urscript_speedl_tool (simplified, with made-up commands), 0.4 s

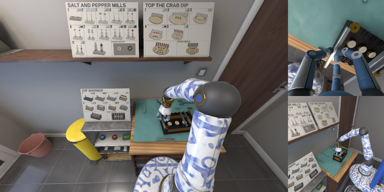R 148 611 443, -1 100 -1, 100 1 6, 4, tips 0 -15 146, 7 5 144, -3 5 145. Base. Camera 755, 0 65 76, 100 0 0

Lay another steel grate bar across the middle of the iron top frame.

speedl(in_tool([0.025, 0.209, -0.057, -0.01, -0.02, -0.07]), a=5)
rq_move(237)
set_thumb([0.000, 0.000, 0.000])
set_index([0.000, 0.000, 0.000])
set_middle([0.000, 0.000, 0.000])
set_base([0.000, 0.000, 0.000])
